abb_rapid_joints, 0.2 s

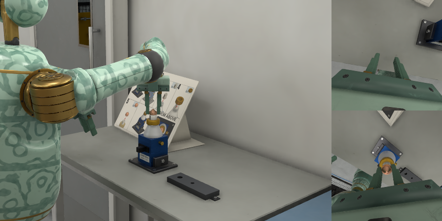R joints 105 -3 -96 52 -115 109 148, 562 22 200, 0 0 -100, 78 -63 0, 27. L joints 91 58 -98 133 85 -94 108, 427 222 104, 37 0 -93, 1 -100 0, 40. Torso joints 335. Base. Camera -434 -1250 626, 62 74 -25, 77 -64 1
T_ROB_R: MoveAbsJ [104.9,-3.1,-96.1,51.8,-114.7,109.0,148.5], vmax, fine, tool0;
T_ROB_R: g_MoveTo 26.7;
T_ROB_L: MoveAbsJ [90.9,57.8,-97.9,132.8,85.3,-93.6,107.8], vmax, fine, tool0;
T_ROB_L: g_MoveTo 40.2;
Set_torso [335.3];
Set_base [0.0,0.0,0.0];

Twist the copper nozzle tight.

T_ROB_R: MoveAbsJ [105.0,-3.1,-96.2,51.5,-114.6,109.1,147.8], vmax, fine, tool0;
T_ROB_R: g_MoveTo 41.7;
Set_base [0.1,0.0,0.0];
